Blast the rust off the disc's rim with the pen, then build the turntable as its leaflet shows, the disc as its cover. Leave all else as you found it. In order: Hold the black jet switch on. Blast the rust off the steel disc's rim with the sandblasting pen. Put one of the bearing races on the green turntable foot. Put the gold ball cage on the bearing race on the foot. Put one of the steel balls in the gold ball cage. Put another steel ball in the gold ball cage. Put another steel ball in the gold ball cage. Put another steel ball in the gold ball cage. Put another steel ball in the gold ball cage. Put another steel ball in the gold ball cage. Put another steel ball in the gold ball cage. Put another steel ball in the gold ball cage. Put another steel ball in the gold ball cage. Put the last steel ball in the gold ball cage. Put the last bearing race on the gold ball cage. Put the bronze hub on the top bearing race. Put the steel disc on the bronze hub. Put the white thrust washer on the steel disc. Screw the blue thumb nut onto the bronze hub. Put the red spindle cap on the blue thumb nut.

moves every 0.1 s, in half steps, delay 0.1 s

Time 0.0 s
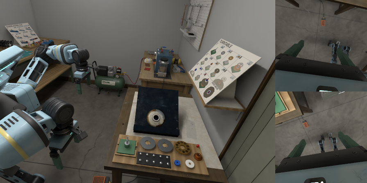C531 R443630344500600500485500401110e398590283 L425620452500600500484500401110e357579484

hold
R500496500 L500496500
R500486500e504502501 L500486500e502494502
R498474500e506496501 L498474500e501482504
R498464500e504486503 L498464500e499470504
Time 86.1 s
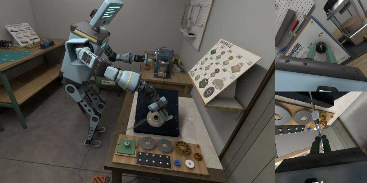C531 R557643419560564451577473558012e453581452 L563638679600499491496587451032e432644696

R477510491
R476508493
R475504498
R476502502
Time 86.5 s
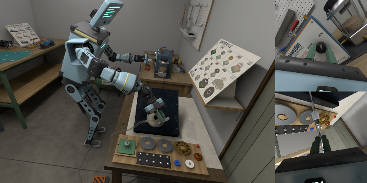C531 R552645418559564451577473558012e448582449 L563638679600499491496587451032e432644696

R476498504
R476498504
R477496506
R477496508
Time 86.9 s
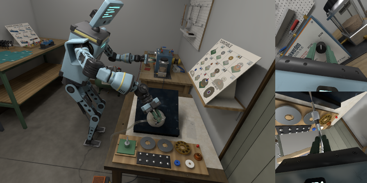C531 R547645418560564451577473558012e443581446 L563638679600499491496587451032e432644696

R478494511
R480494513
R484490512
R487488513
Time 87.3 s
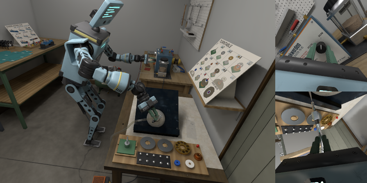C531 R542643421559564451577473558012e438581444 L563638679600499491496587451032e432644696

R487488515
R488490517e486490495
R490488519
R492488518
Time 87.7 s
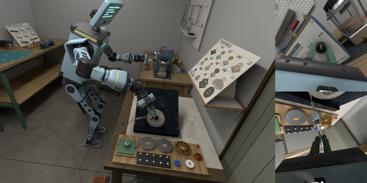C531 R539641424560564451577473558012e434580442 L563638679600499491496587450032e432644696

R494488518
R496486519
R499486521
R499486521
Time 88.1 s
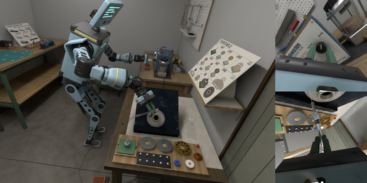C531 R538638428560564451577473558012e433579442 L563638679600499491496587450032e432644696

R503486520
R505486519
R509488520
R510488518
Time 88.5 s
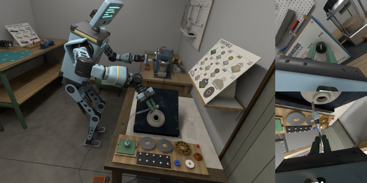C531 R538635432559564451577473558012e433578442 L563638679600499491496587450032e432644696

R512486518
R514486517
R518488514
R520490514
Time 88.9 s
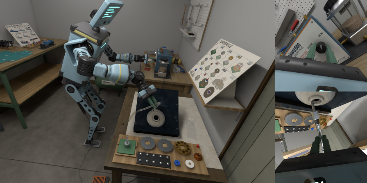C531 R541632436559564451577473558012e436577443 L563638679600499491496587450032e432644696

R521492511
R523492509
R522492505
R521494503
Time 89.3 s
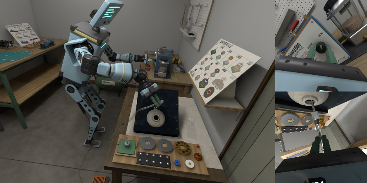C531 R545630438559564451577473558012e440576445 L563638679600499491496587450032e432644696

R521496503
R521498503e519490512
R524498507
R522496507
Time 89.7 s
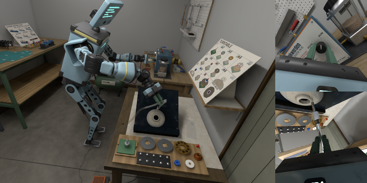C531 R550629439559564451577473558012e444575447 L563638679600499491496587450032e432644696

R503500497
R482504486
R480506486
R490502494
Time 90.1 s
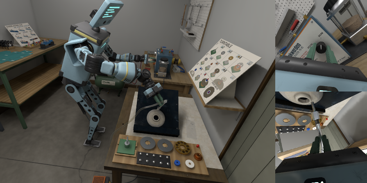C531 R549630438559564451577473558012e445575448 L563638679600499491496587450032e432644696

hold
hold
R489502498
R477504497
